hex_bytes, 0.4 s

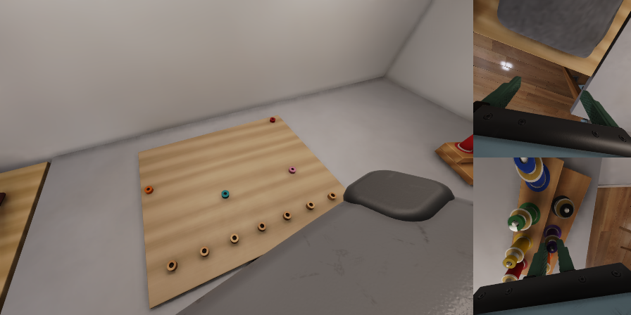R 763 324 298, 0 100 0, 56 0 -83, 19. L -545 239 -147, 0 100 0, 87 0 50, 110. Base. Head -30 50. Camera 419, 0 77 64, 100 0 0

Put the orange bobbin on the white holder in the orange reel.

8007FF7E6800800800B13800800800800800800000800800800800800
